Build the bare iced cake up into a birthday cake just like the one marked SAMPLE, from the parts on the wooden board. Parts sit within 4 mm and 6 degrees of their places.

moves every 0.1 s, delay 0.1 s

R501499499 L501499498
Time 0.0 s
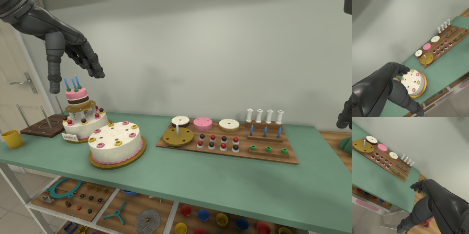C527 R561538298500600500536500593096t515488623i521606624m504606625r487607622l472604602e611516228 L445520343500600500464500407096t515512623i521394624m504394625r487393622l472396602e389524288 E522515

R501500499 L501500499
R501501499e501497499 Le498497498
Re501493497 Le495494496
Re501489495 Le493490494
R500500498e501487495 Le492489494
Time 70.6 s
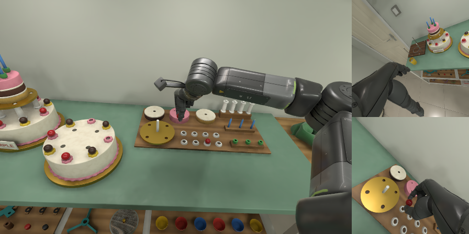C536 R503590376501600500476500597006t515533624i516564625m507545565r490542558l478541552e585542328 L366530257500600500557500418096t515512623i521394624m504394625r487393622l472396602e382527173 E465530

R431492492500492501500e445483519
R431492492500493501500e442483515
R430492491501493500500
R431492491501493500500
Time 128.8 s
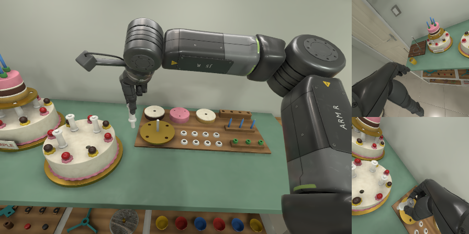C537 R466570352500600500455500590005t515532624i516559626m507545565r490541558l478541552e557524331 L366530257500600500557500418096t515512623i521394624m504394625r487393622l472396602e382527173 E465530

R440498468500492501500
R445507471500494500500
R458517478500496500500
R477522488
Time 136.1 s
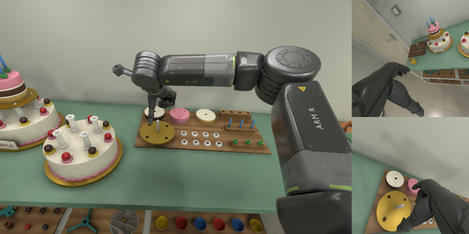C536 R491590378500600500536500593072t515488623i515606623m507544574r490540566l479539560e558531334 L366530257501600500557500418096t515512623i521394624m504394625r487393622l472396602e382527173 E465530

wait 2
R501499499
Rt500498500i501502500m499500502
Rt500492497i502510496m499504513r500499506l500500502
Rt499485491i504514492m498532536r498514534l500502521
Rt500481487i505521486m498564536r494552548l496527543
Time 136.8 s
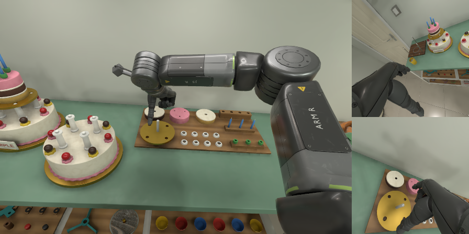C536 R490590378500600500536500593081t515482621i517612621m506546584r490539571l479538562e558531334 L366530257501600500557500418096t515512623i521394624m504394625r487393622l472396602e382527173 E465530

Rt500485487i504515487m499576516r497586528l490568534
Rt500491492i502509491m500550498r500569504l490578503
Rt497496496i501503495m500522494l493553483
Rt500499498m500509496r501513493l500523483
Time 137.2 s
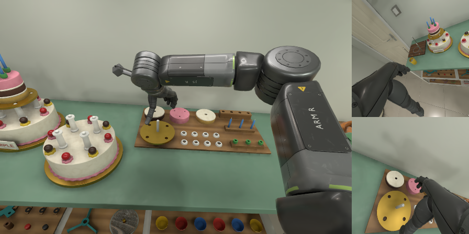C536 R490590378500600500536500593096t515464607i521629608m504623611r487622610l469611597e558531334 L366530257501600500557500418096t515512623i521394624m504394625r487393622l472396602e382527173 E465530

Rl501508491
R500508500e497499500
R500521500e497505502
R500534500
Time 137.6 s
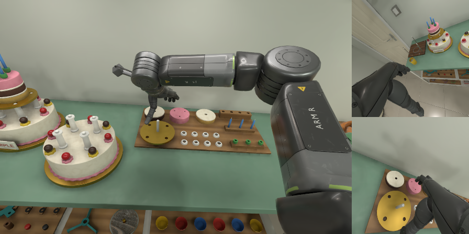C536 R490592378500600500536500593096t515464606i521629607m504630608r487630605l470623586e557531334 L366530257501600500557500418096t515512623i521394624m504394625r487393622l472396602e382527173 E465530

R500541500
R500539501
R501532500501500500500t500501501i500499501m500499501r500499501l501498502
R501524500t500504505i500495504m500496504r500495504
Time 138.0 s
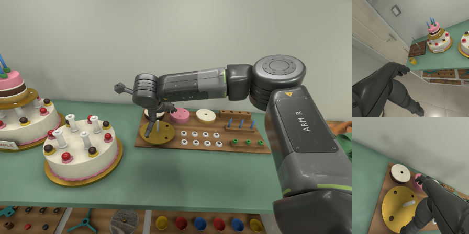C536 R490607378500600500536500593096t515464606i521629607m504630608r487630605l470623586e555538336 L366530257501600500557500418096t515512623i521394624m504394625r487393622l472396602e382527173 E465530

R501519499t500504505i500496504m500495504r500495504l501498502
R501513500i500497503m500495504r500495504l501496504
R501507500t500503503i500497503m500495504r500496504l500495505
Rt500503503i500496504m500496504r500496504l500495505
